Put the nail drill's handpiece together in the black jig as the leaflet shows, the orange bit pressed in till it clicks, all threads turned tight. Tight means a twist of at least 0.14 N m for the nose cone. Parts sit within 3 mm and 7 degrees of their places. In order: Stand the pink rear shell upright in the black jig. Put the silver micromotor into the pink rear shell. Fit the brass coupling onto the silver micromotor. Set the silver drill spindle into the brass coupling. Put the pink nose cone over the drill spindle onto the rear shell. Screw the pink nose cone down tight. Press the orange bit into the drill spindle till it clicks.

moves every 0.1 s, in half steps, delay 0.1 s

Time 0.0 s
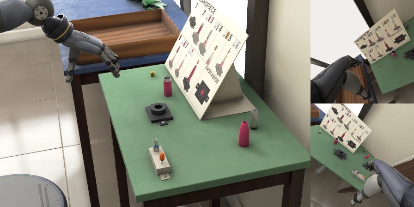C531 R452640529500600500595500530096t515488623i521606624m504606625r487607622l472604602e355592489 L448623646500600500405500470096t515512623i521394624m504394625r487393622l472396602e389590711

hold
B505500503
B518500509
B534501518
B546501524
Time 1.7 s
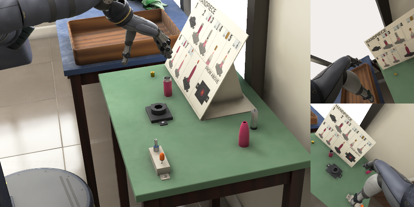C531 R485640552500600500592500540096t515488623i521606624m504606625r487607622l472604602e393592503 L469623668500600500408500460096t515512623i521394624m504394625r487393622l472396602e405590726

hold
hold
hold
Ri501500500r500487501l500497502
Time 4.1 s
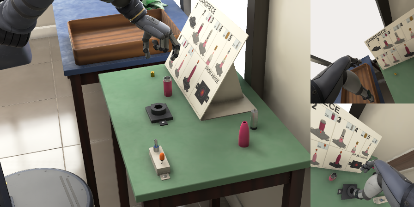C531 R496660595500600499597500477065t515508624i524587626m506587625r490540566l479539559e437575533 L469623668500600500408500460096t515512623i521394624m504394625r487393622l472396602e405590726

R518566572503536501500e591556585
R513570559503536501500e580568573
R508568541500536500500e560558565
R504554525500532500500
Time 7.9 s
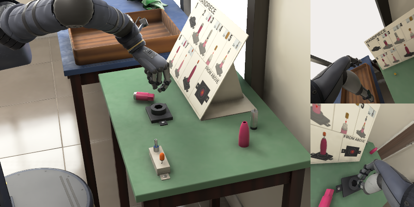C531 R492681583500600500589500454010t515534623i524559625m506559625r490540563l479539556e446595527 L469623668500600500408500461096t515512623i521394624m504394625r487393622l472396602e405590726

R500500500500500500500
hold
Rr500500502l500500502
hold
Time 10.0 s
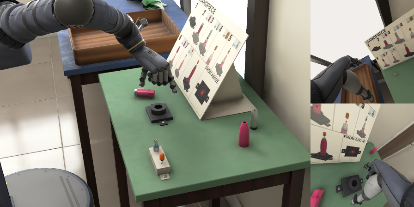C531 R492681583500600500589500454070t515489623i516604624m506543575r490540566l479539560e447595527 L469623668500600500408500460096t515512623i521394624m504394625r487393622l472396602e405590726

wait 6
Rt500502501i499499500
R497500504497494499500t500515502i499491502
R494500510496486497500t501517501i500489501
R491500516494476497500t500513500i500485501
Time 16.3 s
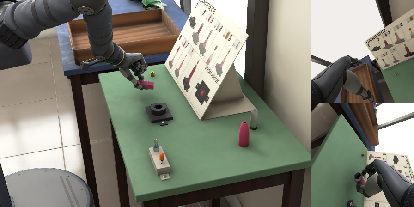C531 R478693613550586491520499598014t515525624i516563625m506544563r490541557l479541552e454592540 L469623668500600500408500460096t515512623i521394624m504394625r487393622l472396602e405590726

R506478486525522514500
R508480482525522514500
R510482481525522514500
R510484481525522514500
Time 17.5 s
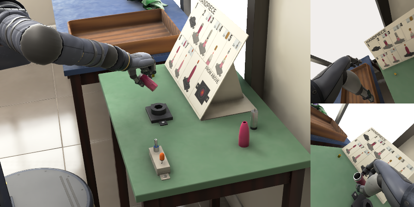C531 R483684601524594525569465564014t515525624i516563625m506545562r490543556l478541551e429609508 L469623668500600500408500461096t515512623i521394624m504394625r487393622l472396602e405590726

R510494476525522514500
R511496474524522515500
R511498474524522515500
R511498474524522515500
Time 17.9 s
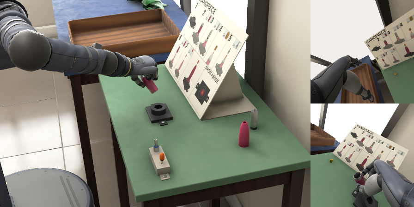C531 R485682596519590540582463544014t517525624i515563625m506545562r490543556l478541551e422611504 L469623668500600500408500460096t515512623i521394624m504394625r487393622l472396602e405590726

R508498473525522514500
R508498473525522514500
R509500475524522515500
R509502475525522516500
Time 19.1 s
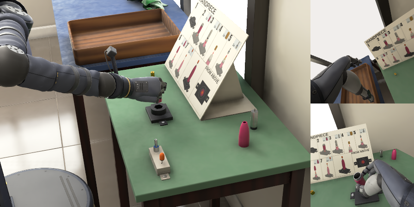C531 R491683581523562575597487480014t516525624i515563625m506545562r490543556l478541551e410618499 L469623668500600500408500460096t515512623i521394624m504394625r487393622l472396602e405590726

R501510493520518512500e483536493
R499508498516514509500e487528498 Le500500500
R498506501510508506500e493516499
hold
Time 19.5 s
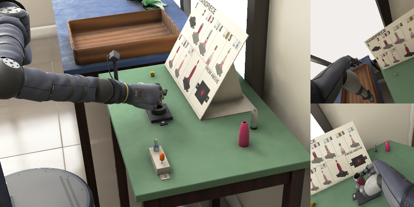C531 R492685579528552580595499467014t516525624i515563625m506545562r490543556l478541551e406625498 L469622668500600500408500460096t515512623i521394624m504394625r487393622l472396602e405591726

hold
hold
hold
R498500501500504500500
R498504501499508498500
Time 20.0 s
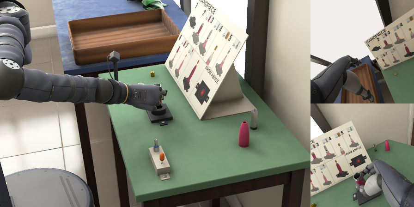C531 R492685579528552580594500467014t516525624i515563625m506545562r490543556l478541551e406626498 L469623668500600500408500460096t515512623i521394624m504394625r487393622l472396602e405590726

R498508501497512499500
R499508503497512499500
R498510501497510499500
R500510500
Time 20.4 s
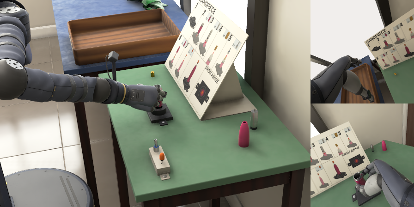C531 R492687579535553577592499460014t516525624i515563625m506545562r490543556l478541551e408626498 L469623668500600500408500460096t515512623i521394624m504394625r487393622l472396602e405590726

R500510500
R500510500
R500510500
R500512500500500500500
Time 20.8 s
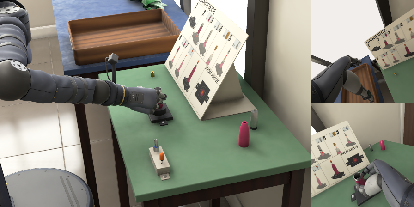C531 R492689579537554576591498458014t516525624i515563625m506545562r490543556l478541551e409627498 L469623668500600500408500460096t515512623i521394624m504394625r487393622l472396602e405590726

R500516500
R500516500
R500516500t498516495
R500498500e499496498
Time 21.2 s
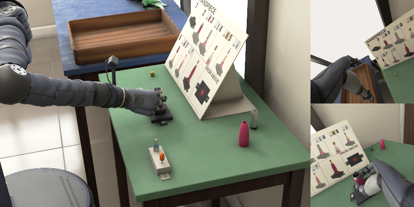C531 R492690579537553576591498458014t518526624i515563625m506545562r490543556l478541551e409630498 L469623668500600500408500460096t515512623i521394624m504394625r487393622l472396602e405590726

R500492500
R500496500
hold
hold
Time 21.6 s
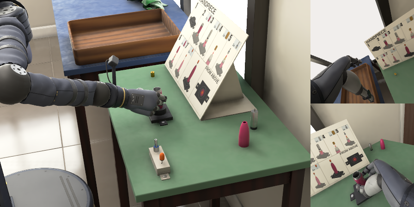C531 R492690579537554576591498458014t515525624i515563625m506545562r490543556l478541551e408629498 L469623668500600500408500460096t515512623i521394624m504394625r487393622l472396602e405590726

hold
R500498500501500502500
R500496500502500504500
R501496502503500505500
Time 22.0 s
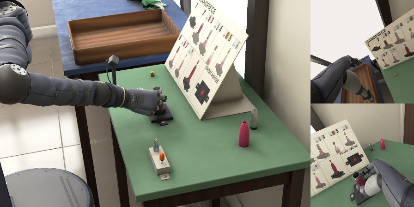C531 R492690579536553576591498458014t514525624i515563625m506545562r490543556l478541551e408629498 L469623668500600500408500460096t515512623i521394624m504394625r487393622l472396602e405590726

R499498503500500504500
R500498500499500503500
R500498500
Rt502516496
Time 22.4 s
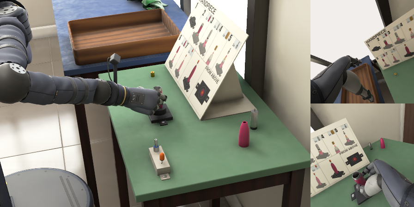C531 R492689580535554577591502458014t514525624i515563625m506545562r490543556l478541551e408628498 L469623668500600500408500460096t515512623i521394624m504394625r487393622l472396602e405590726

hold
hold
R500500500503500501500
R500500500505500502500
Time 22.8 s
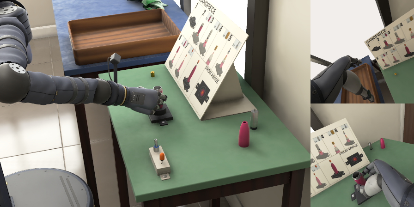C531 R492689580535554577591502458014t514525624i515563625m506545562r490543556l478541551e408628498 L469623668500600500408500460096t515512623i521394624m504394625r487393622l472396602e405590726

R500500500507500501500
R498500501
R498500501503502501500
hold
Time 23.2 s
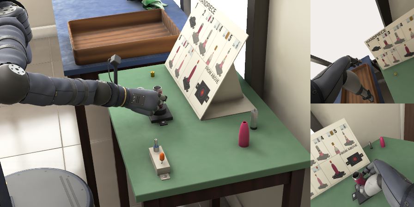C531 R492689580535551579591504458014t514525624i515563625m506545562r490543556l478541551e408629498 L469623668500600500408500460096t515512623i521394624m504394625r487393622l472396602e405590726

hold
R500500500
Rt503516496i502485496
hold
hold
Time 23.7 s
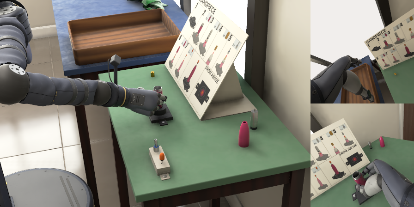C531 R492689580535551579590505457014t515526624i515564625m506545562r490543556l478541551e408629498 L469623668500600500408500460096t515512623i521394624m504394625r487393622l472396602e405590726

hold
R500500500500498500500
R500498500500496500500
R499498498499494498500
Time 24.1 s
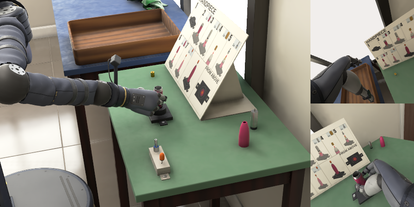C531 R492689580534551579591505458014t516526624i515564626m506545562r490543556l478541551e408629498 L469623668500600500408500460096t515512623i521394624m504394625r487393622l472396602e405590726

R499500498499494498500
hold
R500502500
R500504500
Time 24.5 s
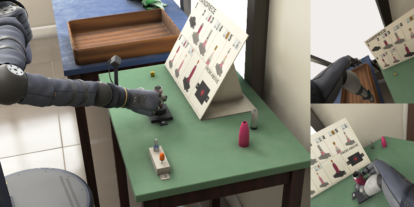C531 R492689580532551580592504461014t516526624i515564626m506545562r490543556l478541551e407629498 L469623668500600500408500460096t515512623i521394624m504394625r487393622l472396602e405590726

hold
R500504500
R500504500
R498504501
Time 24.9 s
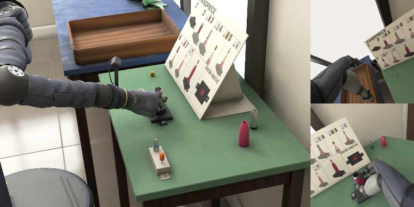C531 R492690580532551580592504461014t516526624i515564626m506545562r490543556l478541551e407630498 L469623668500600500408500460096t515512623i521394624m504394625r487393622l472396602e405590726

hold
hold
R500500500499500498500t500515496i503483494
R499500498499500494500
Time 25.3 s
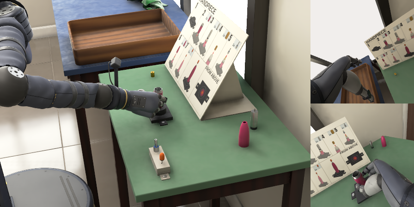C531 R492691580532551580592503461014t516526624i515564626m506545562r490543556l478541551e407630498 L469623668500600500408500460096t515512623i521394624m504394625r487393622l472396602e405590726

R497500499500500491500
R498500501501500493500
hold
R500504500
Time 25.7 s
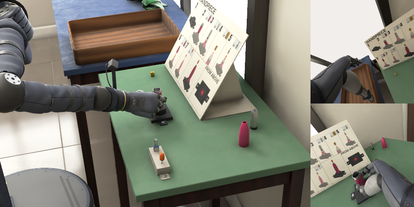C531 R492691579535549580592499461014t515526624i515563625m506545562r490543556l478541551e404634498 L469623668500600500408500460096t515512623i521394624m504394625r487393622l472396602e405590726

R500504500
R500504500
R500504500
hold
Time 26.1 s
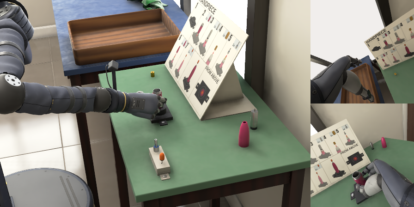C531 R492692579535549580592499461014t515526624i515563625m506545562r490543556l478541551e404635498 L469623668500600500408500460096t515512623i521394624m504394625r487393622l472396602e405590726

hold
hold
R500502500497500499500
R500506500494500501500
R501508502493500504500t501516496i502485495
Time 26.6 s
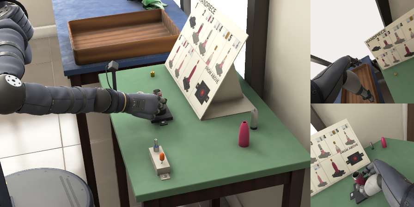C531 R492692579535550579592498461014t515525624i515563625m506545562r490543556l478541551e404636498 L469623668500600500408500460096t515512623i521394624m504394625r487393622l472396602e405590726

R501506502493500504500
R501506502
R500506500498500501500
R499506498
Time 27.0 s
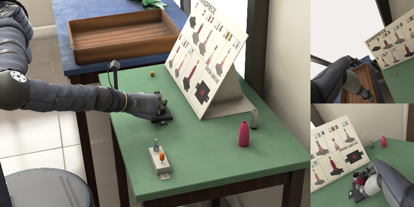C531 R492694580533554577592499461014t515525624i515563625m506545562r490543556l478541551e407633498 L469623668500600500408500460096t515512623i521394624m504394625r487393622l472396602e405590726

hold
hold
Rt500512497i502488497
R500502500t500504499i501496499
R500500500t500499500i500501500
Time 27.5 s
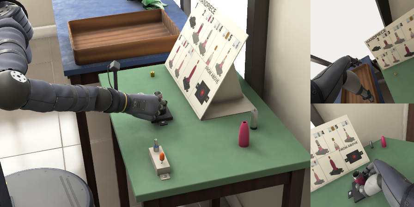C531 R492695580534554577592499461014t516525624i515563625m506545562r490543556l478541551e408633498 L469623668500600500408500460096t515512623i521394624m504394625r487393622l472396602e405590726

Rt500498500i500502500
Rt500497500i500503500
Rt500496500i500504500
Rt499489500i499514500m500499505r500498504l500500503
Rt499489500i500515500m500499506r500499504l500499503
